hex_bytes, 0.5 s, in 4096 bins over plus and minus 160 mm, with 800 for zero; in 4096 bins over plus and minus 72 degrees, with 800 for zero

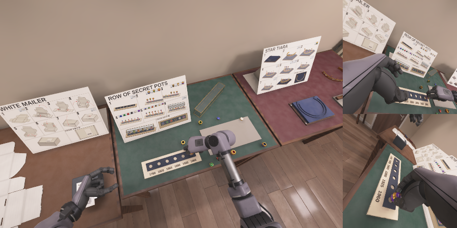R 110 823 240, -8 99 9, -100 -8 -4, 11, tips 15 34 124, 22 61 125, 5 59 124, -12 43 56, -28 40 51. L -226 641 82, 83 43 35, 47 -23 -85, 48, tips 15 -16 124, 23 -78 126, 5 -78 125, -11 -40 66, -27 -38 59. Base. Head -17 60. Camera 877, 0 87 50, 100 0 0

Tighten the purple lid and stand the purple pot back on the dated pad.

80C7F88708077F97FFFFF800800800800800800800800800800800800800800800800800800800800800802800800800800800800800800800800800800800800800800800800800800
